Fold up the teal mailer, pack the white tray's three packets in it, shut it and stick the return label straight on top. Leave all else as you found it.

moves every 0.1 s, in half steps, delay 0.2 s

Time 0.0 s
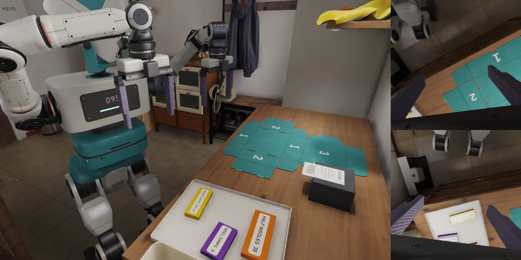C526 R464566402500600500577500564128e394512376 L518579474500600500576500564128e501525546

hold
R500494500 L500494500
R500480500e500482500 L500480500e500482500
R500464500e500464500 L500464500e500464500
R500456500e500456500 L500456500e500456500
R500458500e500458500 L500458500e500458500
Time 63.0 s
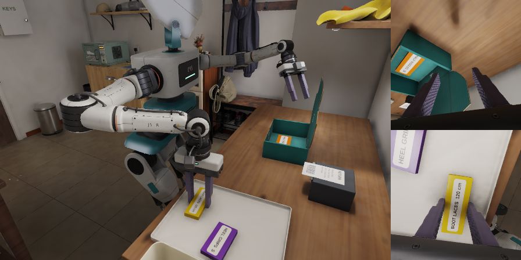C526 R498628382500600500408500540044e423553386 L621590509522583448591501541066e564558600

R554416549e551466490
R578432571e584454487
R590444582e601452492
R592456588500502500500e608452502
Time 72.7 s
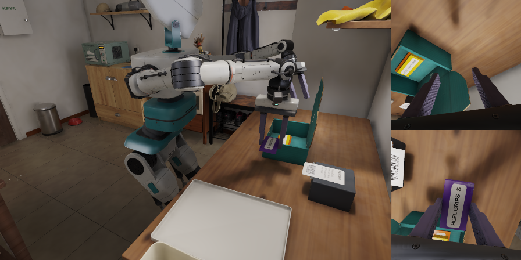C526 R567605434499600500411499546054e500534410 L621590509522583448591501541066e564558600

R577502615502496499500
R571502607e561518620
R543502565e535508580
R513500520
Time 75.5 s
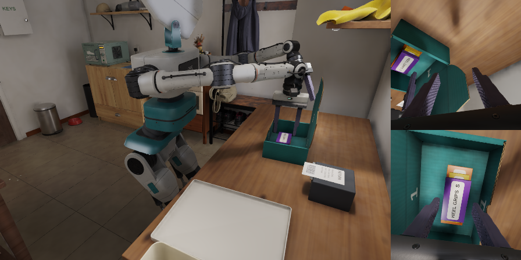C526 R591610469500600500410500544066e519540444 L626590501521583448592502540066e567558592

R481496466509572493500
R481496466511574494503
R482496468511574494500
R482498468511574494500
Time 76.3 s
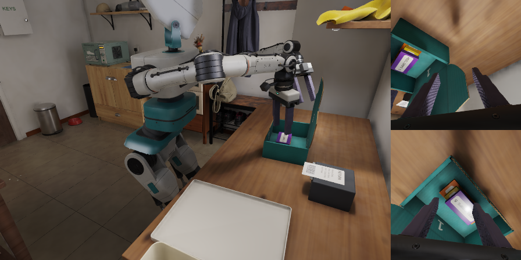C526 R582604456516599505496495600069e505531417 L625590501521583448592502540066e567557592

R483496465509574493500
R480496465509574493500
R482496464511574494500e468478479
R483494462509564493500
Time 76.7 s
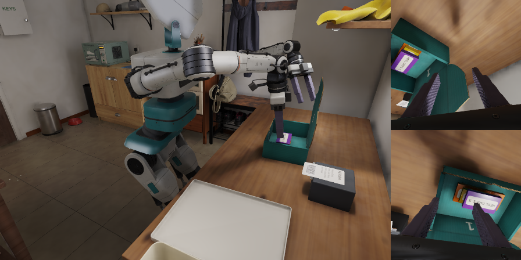C526 R578603449523597502543488589069e497527410 L625590501521583448592502540066e567557592

R488488456497514487500
R493482449488462481500
R496478447483438478500
R498478448481432476497e435516449
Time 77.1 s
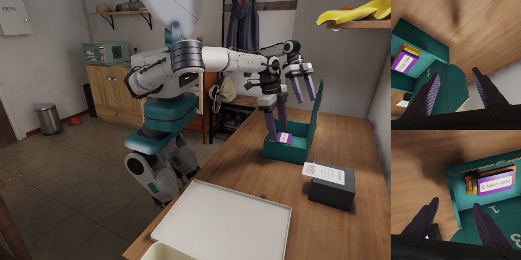C526 R575600438533594498558481579069e488525403 L626590501521583448592502540066e567557592

R497478451480430478500e434520455
R496478452480430478500e437528458
R496478452481430479500e438534463
R504476456481436479500e453532473
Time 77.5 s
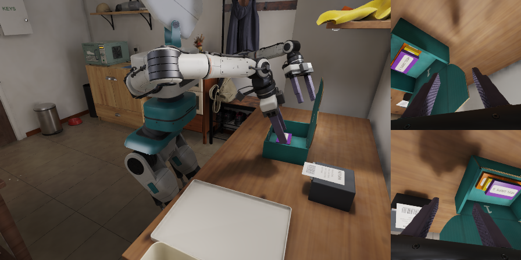C526 R574596429547588505514487598069e473530392 L625590501521583448592502540066e567557592

R551478475487458487500e516518500
R594480497495482494500e576502529
R575488507
R527496505
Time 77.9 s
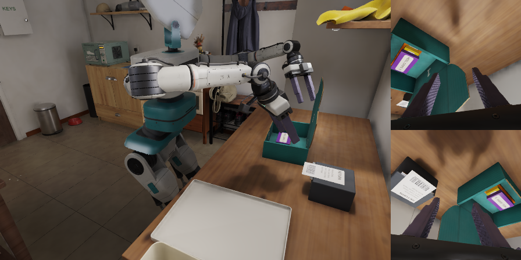C526 R581591421554583516475498597066e475534392 L625590501521583448592501540066e567557592

R502498499499500498500
hold
hold
hold
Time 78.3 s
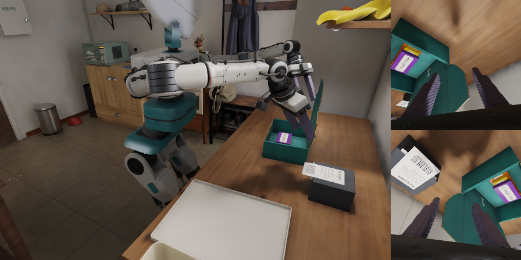C526 R588590422554583516473498596066e478534394 L625590501521583448592501540066e567557592

hold
R531500511 L511500469
R559500523 L517500441500498500500
R549504530500504500500 L507502444500494500500
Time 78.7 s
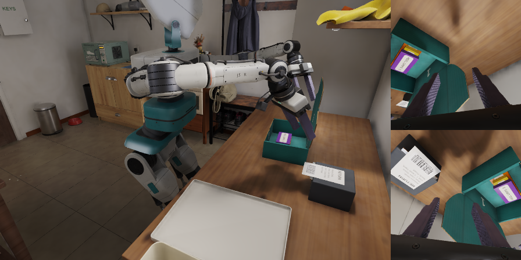C526 R590590423554583516473499596066e481534395 L626590498521583448592502540066e568556590

R522500528500510500500 L490502465500490500500
R497496528499524498500 L476498486500476497500
R484498528499536498497e496456514 L469498496500462497497
R480498533500542500500e500448523 L461498492500456500500
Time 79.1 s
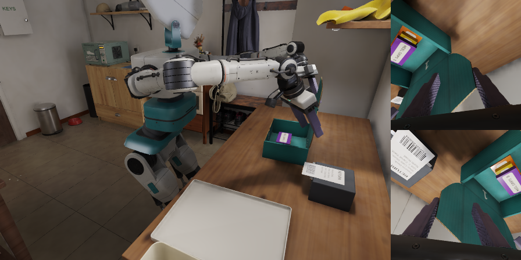C526 R596590429555583508487499599066e487532400 L625590490529583453585500553067e569556584

R484498541500544500500 L458498485498456501500
R493498546502544499473 L460498475497458502472
R498498542502544499460 L465498474498458501460
R498500520500544500469 L481500489500458500468
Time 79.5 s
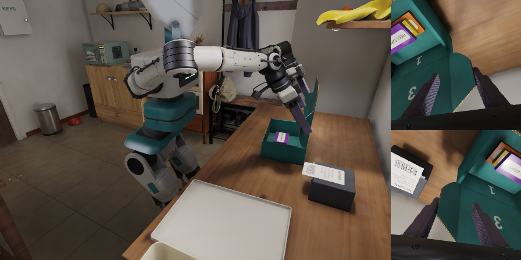C526 R593590436555583488521500598033e490522406 L618590489544583465562501579034e569554583

R500500516500538500500 L490498490500462500500
R501500507500524500500 L495500494500476500500
R500500503
hold
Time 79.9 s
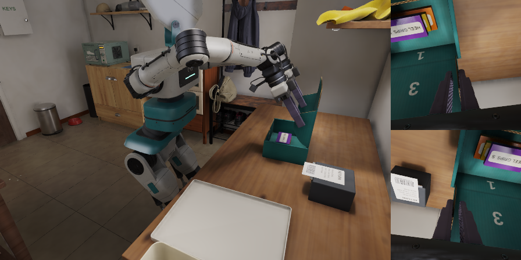C526 R593590438551583476543500590012e496519415 L616590487550583476542500591013e570552575

L500498500
R500500500500500500500 L500498500500500500500
R500500503500512500500e508490517 L501500502500490500500
R500500503499522498487 L502500503499482498487
R500500503499516498500 L501500502499486498500
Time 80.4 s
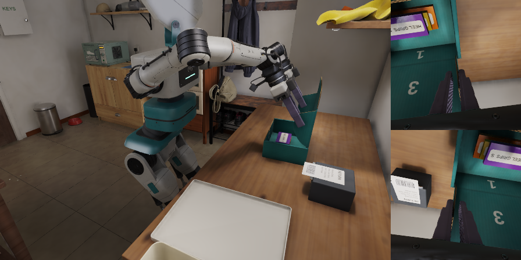C526 R593590438550583475544500590012e497518416 L616590487551583477541500591013e570552574

hold
hold
hold
R501498502
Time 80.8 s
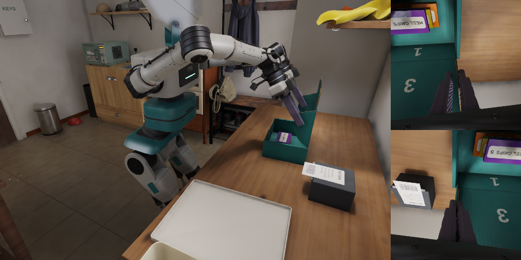C526 R592590438548582470553500585002e499517419 L616590487553583481533500594002e570552572

R500500503499500498500 L498502501499500496500
R489508506491500482500 L489508506492500481500
R476516511483500465500e489492496 L477518510483500465500e498526555
R468524515478500459500e496488508 L470524513479500458500
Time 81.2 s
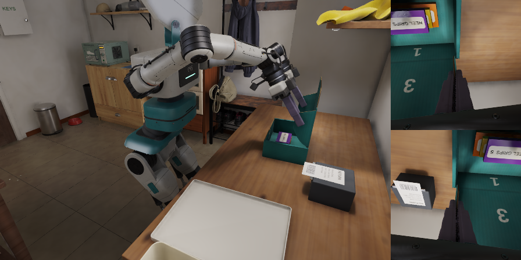C526 R592590439550580469553500585002e498516419 L616590488556581480533500594002e570553575

R471526512478500459500 L473526514481500456500
R474530513481500459500e533538510 L474528513481500456500
R477532510481500459500e546576500 L479530512479500458500
R482534509479500458500e551602500 L482532509479500458500
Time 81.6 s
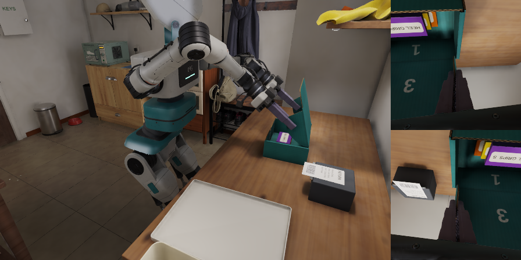C526 R585596442575550457552496585002e500518420 L609596491580551468534505594002e568562586

R485534510482500461524e545608503 L483530508482500461500
R491522507490500475500e528572506 L490518503489500476500
R497508502e507526499
L500498497
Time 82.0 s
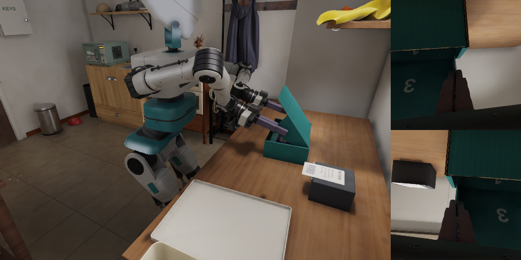C526 R582602444585523453550493586002e509538421 L605602493590524463536507593002e566574588

hold
hold
hold
hold
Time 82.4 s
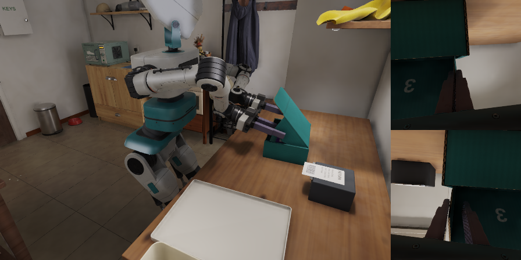C526 R582602444585522453550493586026e509538421 L605602492590524463536507593002e566574588

R472494509497476515500e456482441
R444488519496450531500e401470390
R433480522506444536500e361470375
R439476520515452539497e345476390 L500498500499500498500
R454458500536478536500e355468426
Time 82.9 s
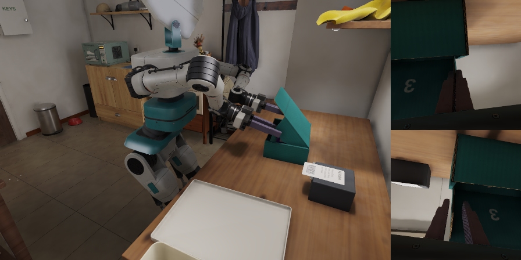C526 R574601446589536473529499596026e491533402 L605602492590524463536507593002e566574588

R467444480553506532492e379460460
R479438476559520533500e404458481
R485436481559524530484e433474492
R495438491558528528500
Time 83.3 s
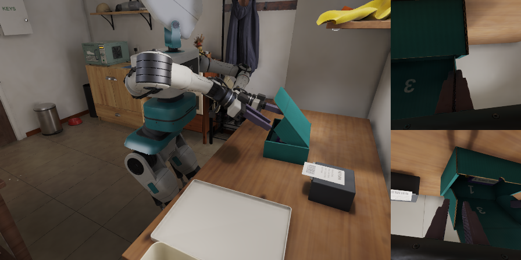C526 R565591445579561497522476594018e464526391 L605602492590523463536507593002e566574588

R506442498556534530496
R512442503555538531500
R513442507553540529495
R526456520551540529500
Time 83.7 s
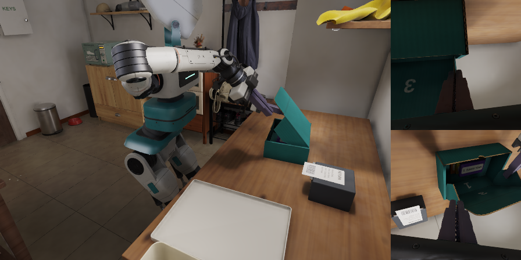C526 R565577443565575510550447569002e461522392 L605602492590523463536507593002e566574588

R544476534551542529500
R561496549549544530500
R570508560546544530500e586490547
R565516579534532521500e580490554
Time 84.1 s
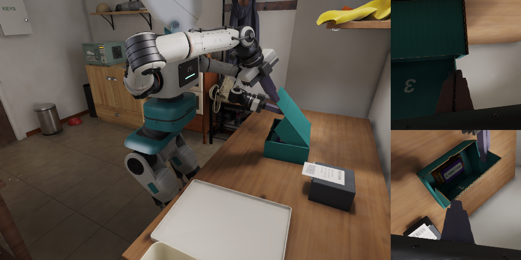C526 R572568448552582523578443525000e474519398 L605602492590523463536507593002e566574588

R547522595520520510500
R507530576508510504500 L500500500
R469536542
R459548519
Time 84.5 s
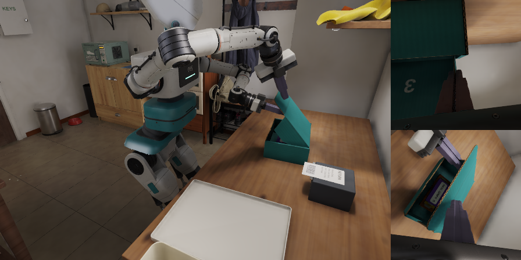C526 R583573468545584531589454495000e488517408 L605602493590523463536507593002e566574588

R466560514
R481572508e501512492
R493576501e510516497
R496556498
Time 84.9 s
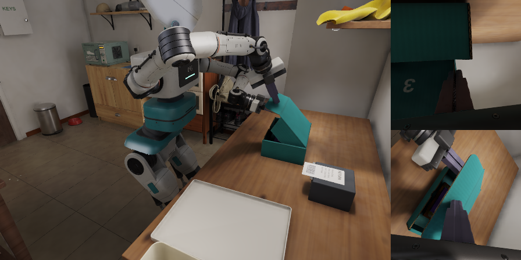C526 R578583471547583531588452494000e486518406 L605603492590521462537508592002e565575588

R494528499
R498476497
R507430492501500504500
R534428476516508510500
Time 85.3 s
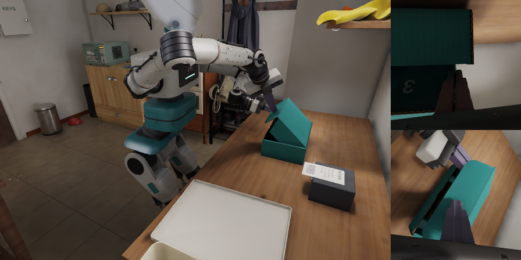C526 R578588471547583531588452495000e486518406 L605603492590522462538508592002e566574588

R561464457534516517500
R574506445538518519500e540558499
R574532439532516515500e542560505
R563558438519510508500
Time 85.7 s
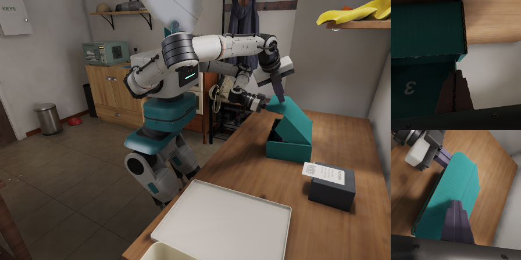C526 R587576464542581541591463481000e491525406 L605602493590523463536507593002e566574588

R550580438
R530582451
R511566471499502498500
R502536486
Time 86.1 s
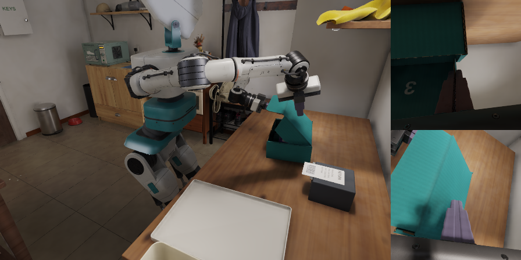C526 R599591451539578548592472472000e498539407 L605602492590523463536507593002e566574588

R499514496
R499508498
hold
L500494500498500497524
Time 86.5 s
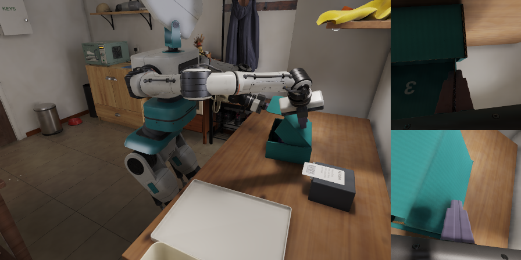C526 R600597449540578548591471471000e498542406 L605603492590525464536506593002e566574588

hold
hold
hold
L500502500
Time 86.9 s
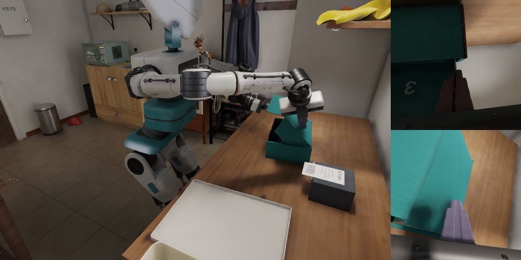C526 R600597449541578548591471471000e498542406 L605602492590524464536506593005e566574588

hold
L497504502500504500500
L477504516508524501500
L455502533519548505500
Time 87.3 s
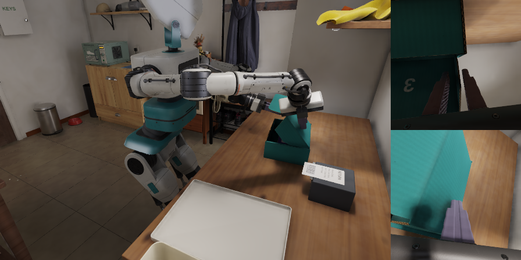C526 R600597449541578548591471471000e498542406 L605602492590523463536507593026e566574589

L443496537526556517500
L439492533529550528491e451412610
Re500502500 L446488525530538532500e462408568
L456484522530526532500e476418531
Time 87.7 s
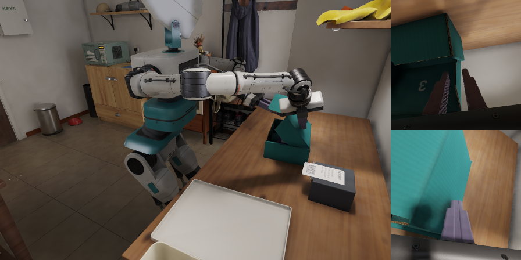C526 R600597449540578548591471471000e498542406 L595602499571537441564499577026e557560614

L463482521532520531500
L459474499528516526494
L449462461523510520490
L443454428520502515500e547426395
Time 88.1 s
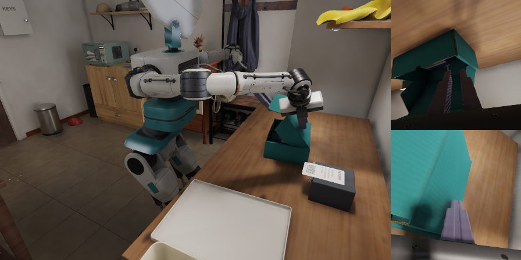C526 R600597449541578548591471471000e498542406 L586598504548564440578500562011e554544617

L441450406513494510495e544422369
L441446396508490507500e529426355
Re500492503 L443446392507492505500e512434356
L457460419505494503500e500452396
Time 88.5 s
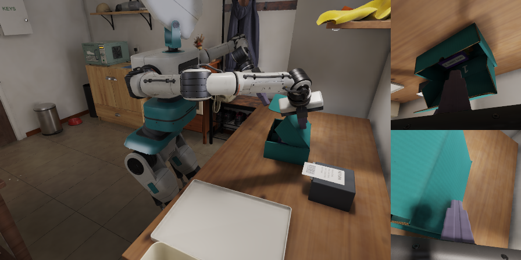C526 R600597449540578548591471471000e498542406 L574587487541576449578500562000e563528590

L480482465e498482456
L496498495e501500494
hold
hold
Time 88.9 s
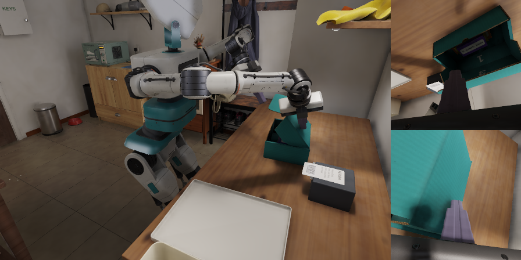C526 R600597449540578548591471471000e498541406 L566580473541578453576500565000e563522576

hold
hold
L503500500
hold
hold
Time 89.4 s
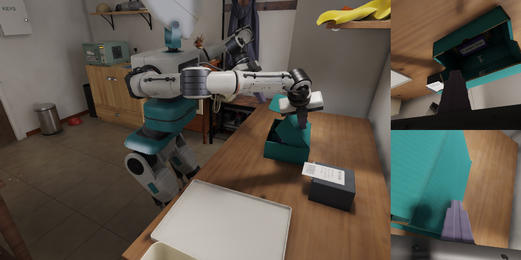C526 R600597449540578548591471471000e498541406 L567580473541578452576500565000e563522576

L502498496
L511486476508500507500
R500502500 L519476457516502513500
R502502496500498500500 L522490463511502511500
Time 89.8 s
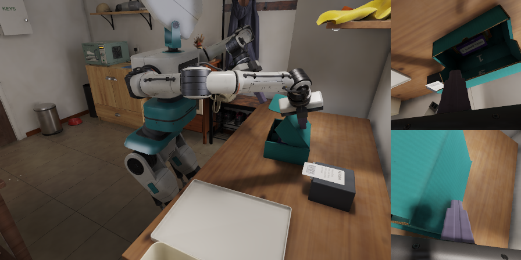C526 R600597449540578548591471471000e498541406 L568579471539580454576500565000e563522574

R503502495498496501500 L519516482501500502500
L515534496489500489500
L507542499477500480500
L504544502473500478500
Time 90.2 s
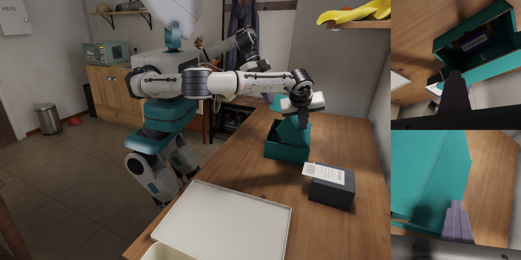C526 R600597448539578548592471472000e499541407 L571581466538581455576500565000e563523569

R497504500 L503542500474500480500e512532519
R497504500500500500500 L503542500480500485500
R496506501 L502542499489500489500
R496508501 L502544499492500493500
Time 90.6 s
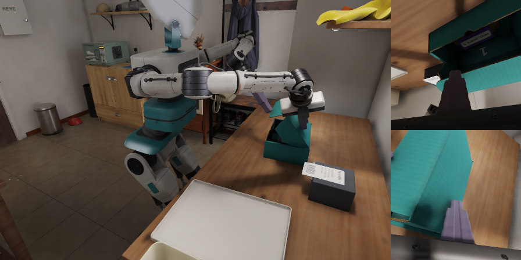C526 R600598449539578548592471473000e499541407 L572591466549564441577501564000e566531574

R494508502 L502544499495500497500
R495508504 L503542500498500497500
R495508504 L503540500e505522493
R494508502 L506536498498500497500e504522492
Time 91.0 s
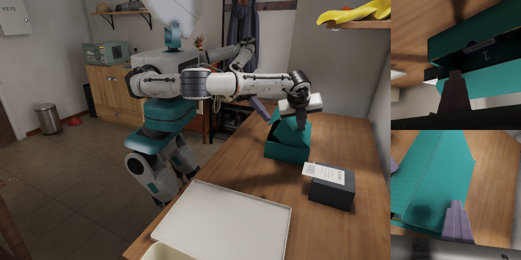C526 R598599449539578548592471473000e498541406 L572600466551560439577500564000e569539573

R496506501 L511532494495498497500
R497506502 L518526491493498495500
R497506502 L526522487493500495500
R495512504 L520512490
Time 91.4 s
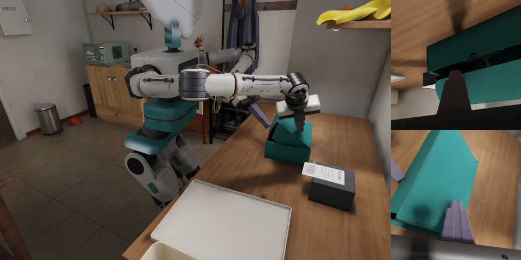C526 R598600449540578548592471472000e497542405 L574606465553556437576500565000e570545572

R491518505 L508502497
R489524506 L500494503
R488530507 L495488509
R489536506 L486474521
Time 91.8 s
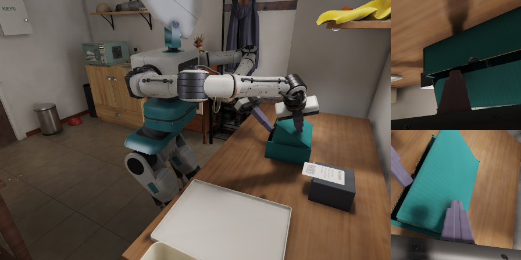C526 R597602450541578548591469472000e496542403 L575608465553555436577500564000e570547572

R491540505 L476466531e497476525
R497534502 L474472531e496476521
R500524500 L480480523
R500520500 L487488516
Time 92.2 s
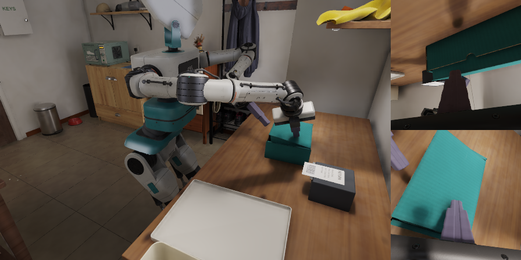C526 R595608451540578548592471472000e496545403 L570601471554555436577500564000e569543577

R502516499 L493494511
L498496504
L500498500
hold
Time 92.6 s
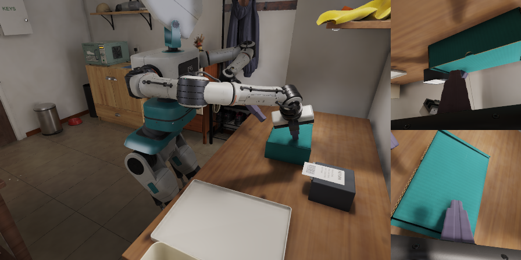C526 R595610451539578548592471473000e496546403 L569600473554555436577500564000e569542579

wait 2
R506488498500502500500 L531496542515496516500
R507468489500504500500 L557490582529492533500
R490442462496504498500 L564482587532490541500e464436584
R471434434495506497510 L564486572532490541500
